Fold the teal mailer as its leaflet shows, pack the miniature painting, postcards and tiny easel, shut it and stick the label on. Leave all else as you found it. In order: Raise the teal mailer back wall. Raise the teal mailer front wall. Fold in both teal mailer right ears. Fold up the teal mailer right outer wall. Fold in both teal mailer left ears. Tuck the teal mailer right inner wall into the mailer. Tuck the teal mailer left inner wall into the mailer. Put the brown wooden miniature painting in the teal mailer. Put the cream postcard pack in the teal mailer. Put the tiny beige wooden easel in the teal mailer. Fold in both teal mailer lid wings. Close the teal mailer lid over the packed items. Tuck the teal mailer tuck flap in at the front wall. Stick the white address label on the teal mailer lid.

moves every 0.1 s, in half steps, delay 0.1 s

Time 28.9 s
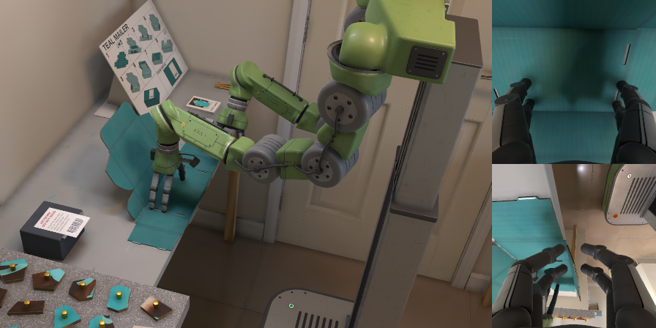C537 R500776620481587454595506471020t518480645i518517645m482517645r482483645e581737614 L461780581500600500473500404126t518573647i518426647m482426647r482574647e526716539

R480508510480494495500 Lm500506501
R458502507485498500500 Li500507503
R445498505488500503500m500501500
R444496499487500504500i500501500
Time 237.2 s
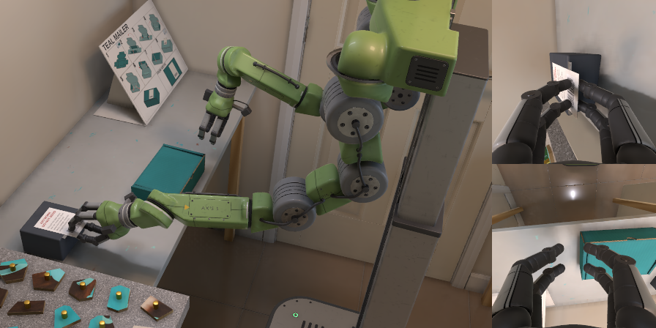C537 R490753616478598500469493405029t519478647i518523647m482523646r482477647e577713602 L412765524417550524548586486005t518509646i518488646m482488646r482509646e540722506

Lt500498500m500501500r500498500
Lt500498498i500505498m500506498r500497498
Lt500496497i500510496m500511496r500492496
Lt500495497i500511496m500511496r500491496
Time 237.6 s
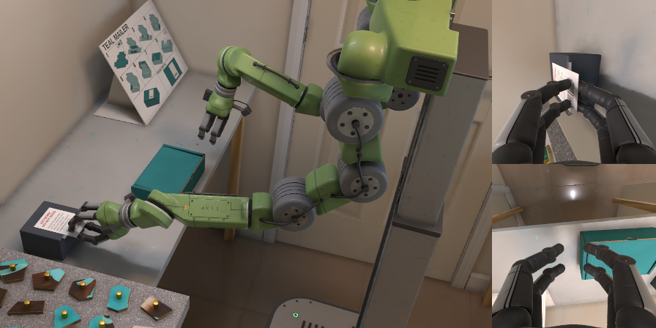C537 R490754616478598500469493405029t519478647i518523647m482523646r482477647e577713602 L412765524417550524548586486001t518505646i518489646m482489646r482506646e540722506

Lt500494497i500512495m500512495r500489495
Lt500493497i500512495m500512495r500488494
Lt500493497i500513495m500513494r500487494
Lt500492496i500514494m500515493r500487493
